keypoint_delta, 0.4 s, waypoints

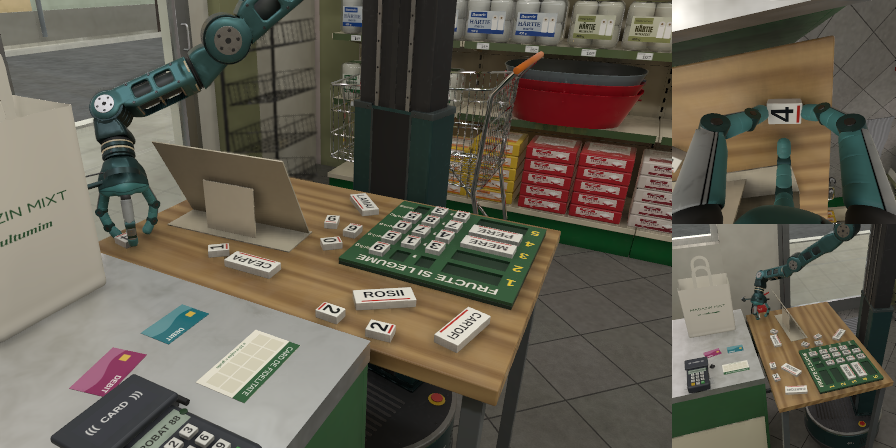R -410 480 992, 0 100 0, -37 0 93, 46, tips 0 -29 153, 27 16 153, -29 17 153. Base. Camera 500, 0 42 91, 100 0 0

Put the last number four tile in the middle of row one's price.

R506480496492501515495499485t500505498i494497498m499500499 B500500500
